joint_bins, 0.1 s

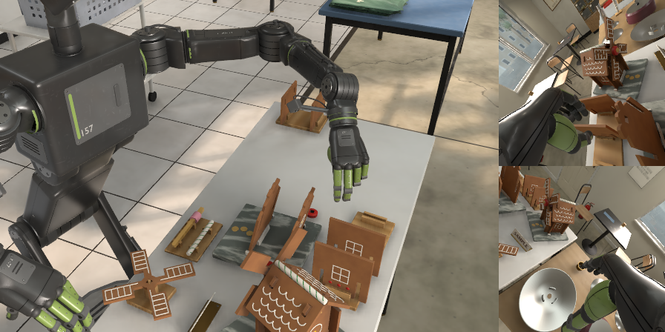R joints 54 73 -24 97 91 -87 -12, 462 -410 281, -1 -1 -100, 87 50 -1, 96, tips 15 -12 123, 21 106 124, 4 106 125, -13 107 122, -28 104 102. L joints 93 47 -90 78 107 -49 -26, 615 203 209, 13 -7 -99, -63 76 -13, 26, tips 15 -27 124, 24 -67 125, 6 -67 125, -10 -40 66, -22 -39 59. Torso joints 460. Base. Camera 1018 -634 954, -49 63 -60, 79 61 0

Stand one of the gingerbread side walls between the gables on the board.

128 128 128 128 128 128 128 255 128 128 128 128 128 128 128 128 128 128 128 128 128 128 128 123 121 134 114 134 122 102 68 128 128 128 128 128 128 128 128 128 128 128 128 128 128 128 128 128 128 128
